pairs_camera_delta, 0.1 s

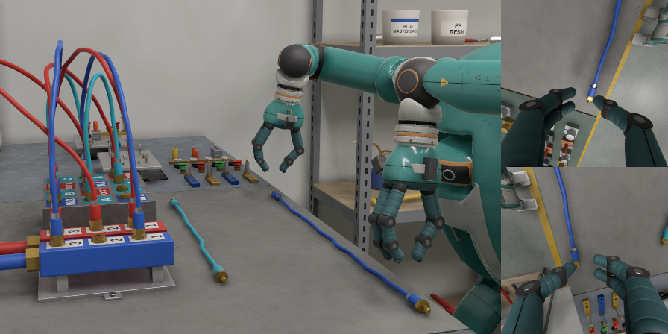R 53 -6 1554, -18 94 29, -97 -12 -22, 26, tips 0 -22 145, 12 21 147, -12 21 146. L 219 117 982, -9 100 2, 89 7 46, 26, tips 0 22 146, 12 -21 147, -12 -21 147. Base. Camera 395, 0 -98 -20

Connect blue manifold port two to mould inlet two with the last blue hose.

R: position x=+7 y=+10 z=+6 rotation rx=+2.0 ry=-4.7 rz=-4.5 grip=+1 thumb thumb_x=+0 thumb_y=+0 thumb_z=+0 index index_x=+0 index_y=+0 index_z=+0 middle middle_x=+0 middle_y=+0 middle_z=+0 | L: position x=+9 y=+12 z=-4 rotation rx=+0.5 ry=+5.2 rz=-3.0 grip=+1 thumb thumb_x=+0 thumb_y=+0 thumb_z=+0 index index_x=+0 index_y=+0 index_z=+0 middle middle_x=+0 middle_y=+0 middle_z=+0 | base forward=+0 left=+0 turn_left=+0.0
